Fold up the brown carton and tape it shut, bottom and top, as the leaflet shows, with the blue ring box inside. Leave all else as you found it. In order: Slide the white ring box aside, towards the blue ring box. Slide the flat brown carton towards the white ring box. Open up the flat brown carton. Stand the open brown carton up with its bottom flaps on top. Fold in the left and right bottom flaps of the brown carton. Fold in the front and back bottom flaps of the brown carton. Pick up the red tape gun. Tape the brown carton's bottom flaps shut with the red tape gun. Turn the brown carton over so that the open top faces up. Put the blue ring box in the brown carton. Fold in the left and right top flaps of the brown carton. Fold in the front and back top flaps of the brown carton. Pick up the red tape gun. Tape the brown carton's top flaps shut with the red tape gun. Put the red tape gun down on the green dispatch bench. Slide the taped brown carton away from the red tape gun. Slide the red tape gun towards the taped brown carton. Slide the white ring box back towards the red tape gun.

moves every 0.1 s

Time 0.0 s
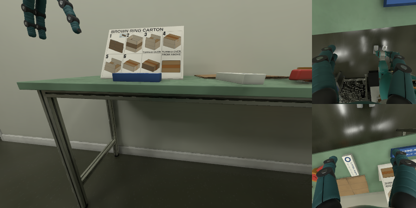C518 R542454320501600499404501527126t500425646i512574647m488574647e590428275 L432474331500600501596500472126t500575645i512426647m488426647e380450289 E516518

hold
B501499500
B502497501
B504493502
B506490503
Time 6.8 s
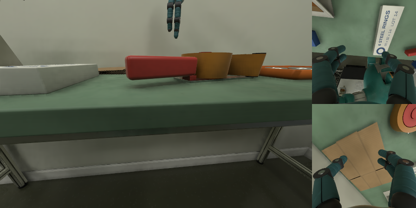C522 R519476364498600496479495402072t500451646i512541647m488541647e567436311 L437474298502598483599501514084t500551647i512450647m488450647e378440263 E492522

R530519528504469499500t500509500 L537501504495499499500e522490523
R532520528504469499500t500498500i500499500m500499500 L537501504496499499500t500506499e523491522
R531518526504470499500t500507499i500491499m500491499 L534501504496500499500e522491519
R519510516503481499500t500503500i500499500m500499500 L521500503i500499500m500499500
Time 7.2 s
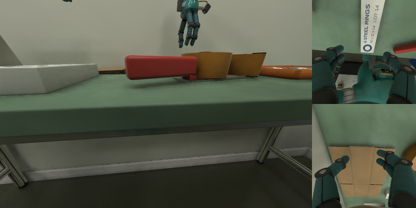C522 R531483374499600499519499402065t500455646i512538647m488538647e569441312 L451474300503597477599501515094t500556645i512445647m488445647e389436273 E492522

hold
Rt500502500
hold
R501500500 L501503501
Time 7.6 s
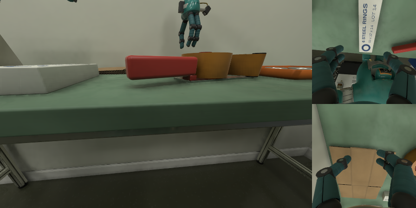C522 R533484375500600500525500403060t500460646i512538647m488538647e570441313 L452474300503597476599500515095t500556646i512444647m488444647e390435274 E492522

L504519503
L506536504500499500500
L507542505
L506541504
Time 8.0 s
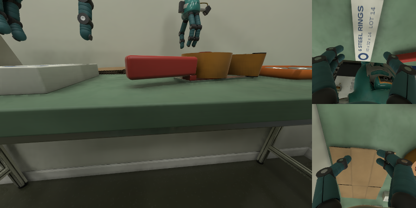C522 R533484375500600500525500403060t500460646i512538647m488538647e570441312 L455489302503597476599500516095t500556646i512444647m488444647e390441277 E492522

L504534502e500511504
L502529501
L500526500
L500525500
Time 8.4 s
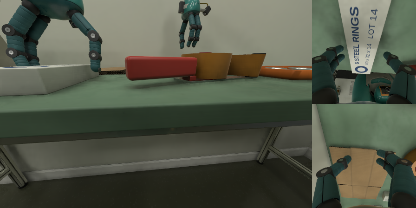C522 R533484375500600500525500403060t500460646i512538647m488538647e570441312 L456502302503597476599500516095t500556646i512444647m488444647e389447278 E492522

L500515500
hold
hold
Lt500495500i500504500m500504500
Lt500487500i500512500m500512500
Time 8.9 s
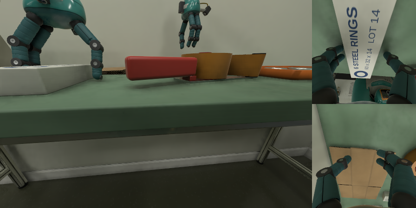C522 R533484375500600500525500403060t500460646i512538647m488538647e570441312 L456504303503597476599500516094t500556645i512444647m488445647e389448279 E492522

Lt500488500i500512500m500512500
Li500512500m500512500
Lt500496500i500512500m500512500
Lt500497500i500512500m500507500
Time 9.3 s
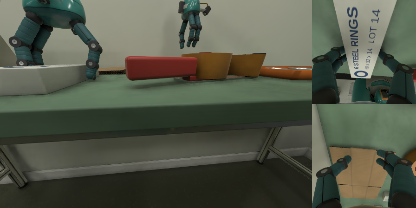C522 R533484375500600500525500403060t500460646i512538647m488538647e570441313 L456504302503597476599500516071t500544646i512456646m488457647e389448279 E492522

Lt500495500i500500501m500499500
Lt500492500i500499500
Lt500497500i500503500m500504500
Lt500488498i500513499m500514499
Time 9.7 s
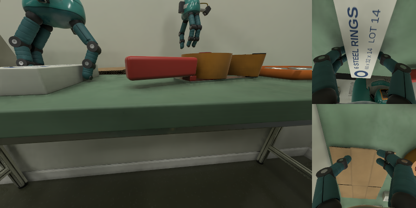C522 R533484375500600500525500403060t500460646i512538647m488538647e570441312 L456504302503597476599501516064t500538646i512457647m488457647e389448279 E492522

Lt500477494i500524496m500524496
Lt500469489i500531493m500530493
Li500529494
Lt500466488i500532492m500533492
Lt500467488
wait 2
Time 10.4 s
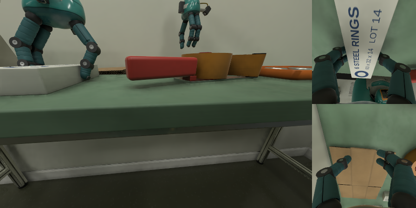C522 R533484375500600500525500403060t500460646i512538647m488538647e570441313 L455504302503597476599501516057t500535645i512460646m488460647e389448279 E492522

L498495498500496499500
L494490496500491499500
L489489492500487499500
L485491490500484500500
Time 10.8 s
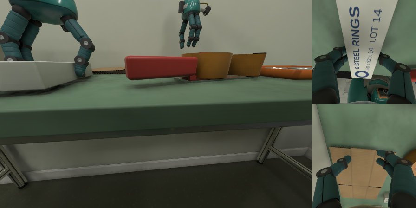C522 R533484375500600500525500403060t500460646i512538647m488538647e570441312 L453503300507597477596500527057t500535645i512461646m488461647e385447274 E492522

L483491490500483500500
L484492490500483500500
L484494489500482500500
L483496489500482500500
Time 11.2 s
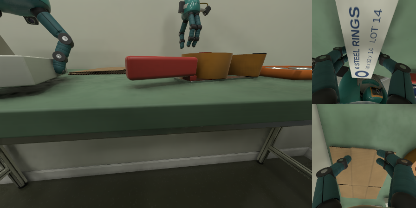C522 R533484375500600500525500403060t500460646i512538647m488538647e570441312 L446501296513597479585500552057t500535645i512461646m488461647e377446264 E492522

L483496489500483500500
L484496489500483501500
L484496489500482501500
L484496489499482500500
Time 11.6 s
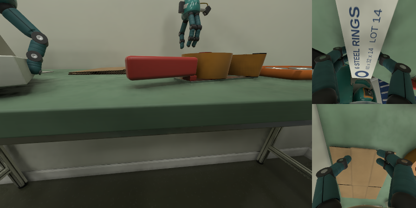C522 R533484375500600500525500403060t500460646i512538647m488538647e570441312 L439501291517597484568500573057t500535645i512461646m488461647e371445252 E492522

L483496488499483500500
L483496489500483500500
L484496489500483500500
L484496489500483501500
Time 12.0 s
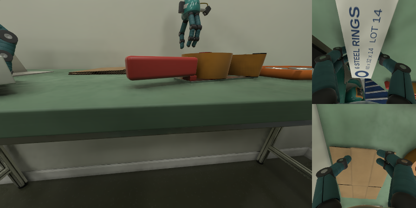C522 R533484375500600500525500403060t500460646i512538647m488538647e570441312 L431501286522597489546500589057t500535645i512461646m488461647e366444239 E492522

L484496489500483501500
L484496488500482500500
L483496488500482500500
L483496488500483500500
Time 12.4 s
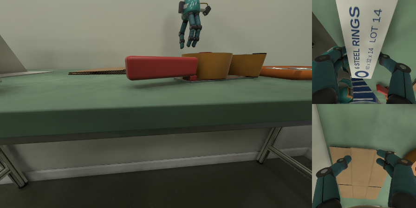C522 R533484375500600500525500403060t500460646i512538647m488538647e570441312 L424501281524597495521500598057t500535645i512461646m488461647e364443225 E492522

L484497489500483500500
L485498489499483501500
L488502491500487501500e501501478
L491506494500491500500
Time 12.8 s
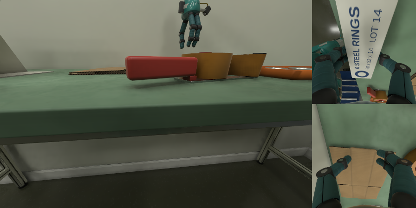C522 R533484375500600500525500403060t500460646i512538647m488538647e570441312 L418503277524597501497500600057t500535645i512461646m488461647e364442213 E492522

L495503497500495500500
hold
hold
L501500499500500500500t500482496i500516498m500516498
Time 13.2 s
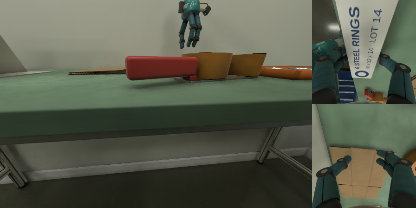C522 R533484375500600500525500403060t500460646i512538647m488538647e570441312 L416504276524597502492500600057t500535645i512461646m488461647e365442211 E492522

Lt500501500i500501500m500500501
Lt500501500i500499500m500499500
L500500500t500502500i500497500m500497500
Lt500502500i500496500m500496500
Lt500509500i500492500m500492500
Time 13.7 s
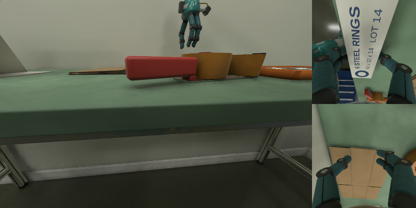C522 R533484375500600500525500403060t500460646i512538647m488538647e570441312 L416504276524597502492500600064t500539645i512458646m488458647e365442211 E492522

Lt500513500i500490500m500490499
Li500493500m500494499
Lt500506500i500497500
hold
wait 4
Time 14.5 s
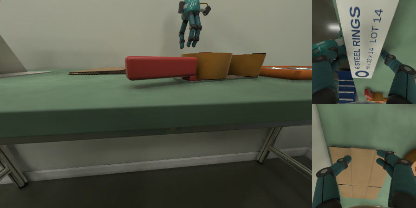C522 R533484375500600500525500403060t500460646i512538647m488538647e570441313 L416504276524597502492500600085t500551645i512450647m488450646e365442211 E492522

L501476501
L503455504
L509457514499500503500
L516469526499501507500
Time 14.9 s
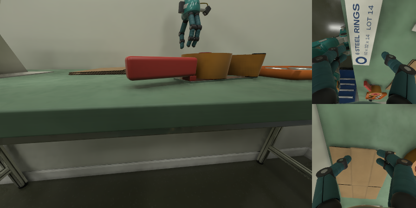C522 R533484375500600500525500403060t500460646i512538647m488538647e570441313 L418490279522598502492500600085t500551645i512450647m488450646e364442216 E492522

L523481538499502510500
L527489545498503512500
L529493548498503513500e526494581
R500500500 L529493549499503513500e535492574
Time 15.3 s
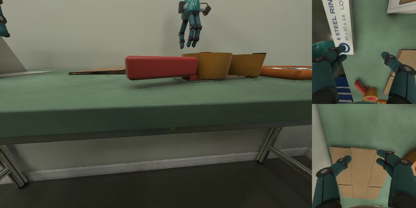C522 R533484375500600500525500403060t500460646i512538647m488538647e570441312 L429484297505600498496502600085t500551645i512450647m488450646e371440249 E492522

L525494550499502513500e539493564
L518498550499502512500e540495553
L508501552500502509500e535498540
L499502554501502506500e530495528
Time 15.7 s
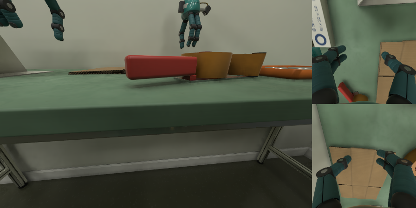C522 R533484375500600500525500403060t500460646i512538647m488538647e570441312 L436482319488599496499504600085t500551645i512450647m488450646e388438273 E492522

L490504554501501505500e527497523
L486505555501501505500e529501524
L485506555500501505500e533504525
L486506554501501505500
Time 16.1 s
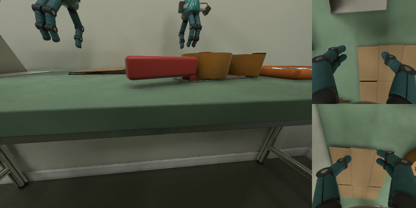C522 R533484375500600500525500403060t500460646i512538647m488538647e570441313 L432484343481598495499505600085t500551645i512450647m488450646e402438285 E492522

L487505547501502504500
L488505540501502504500
L489504536501501503500
L493503523501500502500
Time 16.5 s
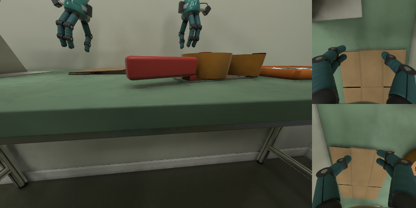C522 R533484375500600500525500403060t500460646i512538647m488538647e570441313 L427486362476597495501505600085t500551645i512450647m488450646e420441294 E492522

hold
hold
hold
L499500501
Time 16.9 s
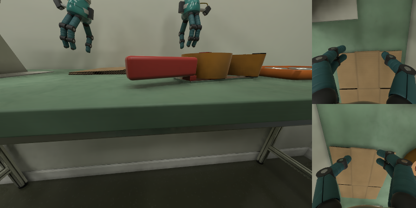C522 R533484375500600500525500403060t500460646i512538647m488538647e570441313 L426486364475597496501504600085t500551645i512450647m488450646e422442295 E492522

hold
R502508500 L497507500500501500500t500493500i500508500m500508500
R506525499500501500500 L493522500i500512500m500512500
R509536499 L490531501500501500500t500492500i500511500
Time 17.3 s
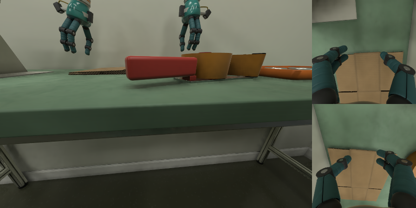C522 R534489375500600500524500403060t500460646i512538647m488538647e573444313 L425490364475597496502504600074t500547645i512456647m488456646e420444295 E492522

R508537499499501500500 L492529501t500492500i500505500m500505500
R505530498 L495523501t500501500m500502500
R503523499500501500500 L497518500t500488499i500512499m500512499
R501518500 L499516500t500498500i500502500m500502500
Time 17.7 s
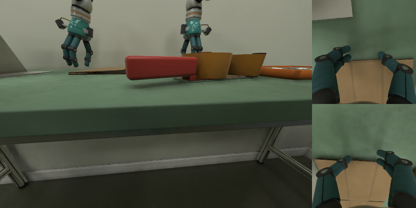C522 R537502375500600500523500403060t500460646i512538647m488538647e578450313 L422501364475597497502504600061t500541645i512463647m488463646e416449294 E492522

R500516500 L500515500t500487499i500509499m500508499
R500513500 L500511500t500502501i500495501m500495501
L500506500i500496500
Lt500506501m500494501
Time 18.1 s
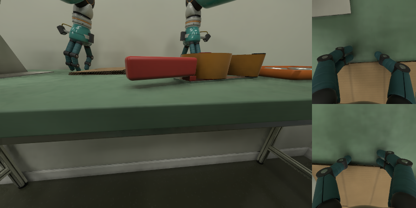C522 R537507375500600500523500403060t500460646i512538647m488538647e579452313 L422505364475597497502503600052t500534645i512464647m488467646e415451295 E492522

Lt500507501
Lm500493501
R498502501 L501504500t500508500m500492501
R494500500 L505502501
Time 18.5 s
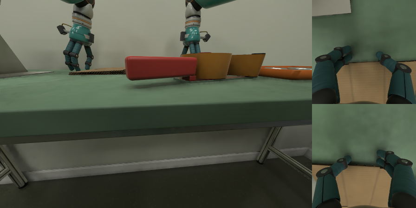C522 R537507375500600500522500403060t500460646i512538647m488538647e578452313 L422504364475597497502503600058t500538645i512462646m488463646e415451295 E492522

R490500500 L508500501t500506500m500494501
R490499500 L509500501m500496501
R493499501500498500500 L510500494500498500500t500497500i500502500m500502500
R498500504501493500500 L511500479500493500500t500488499i500507499m500509499
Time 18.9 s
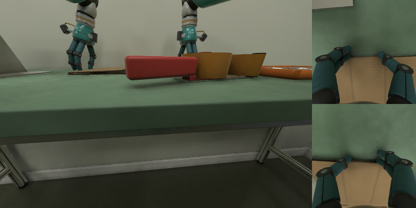C522 R533507375500600499524499403060t500461645i512538647m488539647e576452314 L426504363474597496501504600066t500543645i512462646m488458647e416450295 E492522

R501500506501489500500 L512500467500490500500t500478497i500514498m500517498
R500500506500488501500 L513500463500489500500t500476495i500516497m500519497
R499500506500488501500 L513501464500488498500t500489498i500508499m500509499
R498500505500487500500 L515501464500488495500t500515503i500488502m500490502
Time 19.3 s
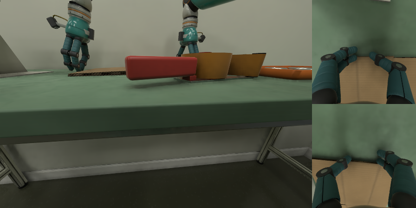C522 R535507378500600500541500409061t500460645i512538647m488538647e574453314 L431504347476597493482503598028t500521642i512477644m488476644e405448289 E492522

R497499505500487500500 L515501464501488493500m500483503
R496499505500487500500 L515501465503488490500m500482502e472495480
R495500504500487500500t500501500 L515502465504488489500m500486501
R494500504500487500500 L516502464505488490500m500489501
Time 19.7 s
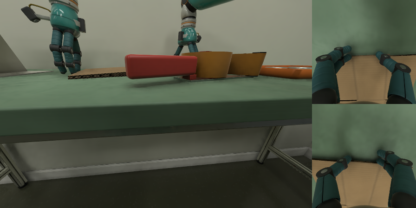C522 R533506380500600500557500418060t500461646i512538647m488539647e570453315 L437504331491599496466501594059t500537646i512463647m488460647e393446281 E492522

R494499504500487500500m500499500 L517502465505488490500
R493499503500487500500 L518501465505488489500t500503500
R495495504501490499500 L512496472504490491500
R498486508503495497500 L499487484502495495500m500498500
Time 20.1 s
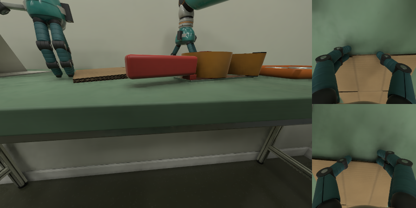C522 R532505382502600501569499428060t500461646i512538647m488538647e566453316 L443503319504600503452499588064t500540646i512462647m488455647e383445271 E492522

R502476509504498496500 L491477494m500503500
R502470504503500496500 L492471497t500499500m500506499
R500474500502500496500 L496474498t500499500m500506499
R499487499 L499486499
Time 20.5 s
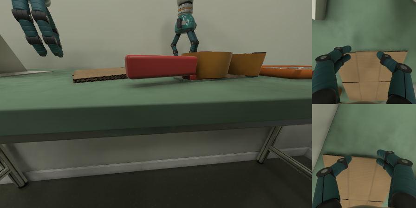C522 R532494384507600505569498428060t500461646i512538647m488538647e561447315 L440492317505600503452500588061t500539646i512462647m488460646e381442267 E492522

Lm500502500
hold
Lm500501500
R501500500
R503500500 L501500501 B500500502
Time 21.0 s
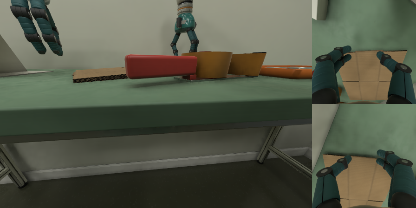C522 R532494384507600505569498428060t500461646i512538647m488538647e561447315 L440492317504600502452500588060t500539646i512462647m488461646e381441267 E492522

R505500499500501500500 L503500502500501500500 B500500504
R507500498500502500500 L504500503 B500499506
R509500498500502500500 L505500504500502500500 B500498508
R512501498500502500500 L507500505500502500500 B500498510
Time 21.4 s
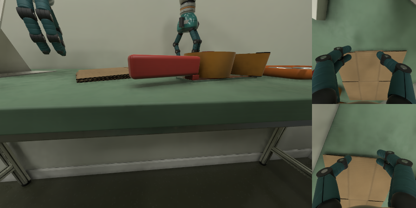C522 R535494383508600505568498427060t500461646i512538647m488538647e564446315 L441492318505600502453500588060t500539646i512462647m488461646e382441269 E492522

R514501497500502501500 L509500505500502500500 B500499512
R516500496500503501500 L510500505500503500500 B500498514
R517500495500504500500 L510500506500503500500e508497508 B500498516
R520501495500504500500 L512500507500503500500 B500498518
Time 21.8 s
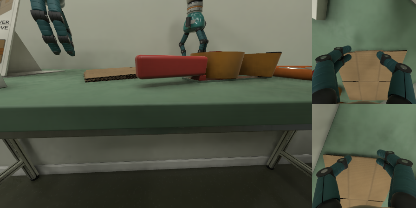C522 R542494381507600505564499423060t500461646i512538647m488538647e572446313 L446492321505600502457500590060t500539646i512462647m488461646e386441273 E492522

R521500495500503500500 L513501507500504500500 B500497519
R522500494499504500500 L513501507500504500500 B500497520
R524500493499504500500 L515500508500504500500 B500497521
R524501492500504500500 L516500508500505500500 B500497522
